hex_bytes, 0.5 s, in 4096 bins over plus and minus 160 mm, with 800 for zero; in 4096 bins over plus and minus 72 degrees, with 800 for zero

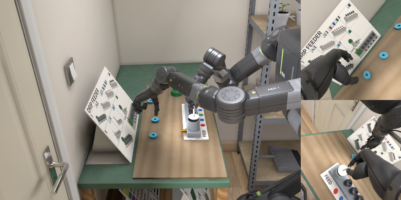R 142 681 1150, 0 100 0, -93 -1 -37, 0, tips 15 36 124, 16 55 125, 7 45 62, -10 42 56, -22 42 51. L -58 697 1149, 0 100 0, 92 0 -40, 62, tips 15 -8 125, 24 -85 126, 6 -85 125, -10 -40 66, -21 -39 60. Base. Camera 843, -3 49 87, 100 7 0

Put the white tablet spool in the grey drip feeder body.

7EF8028AC800800800FFF8008008008008008008008008008008008008008008007FC80180080080080059E800800800800800800800800800800800800800800800800800800
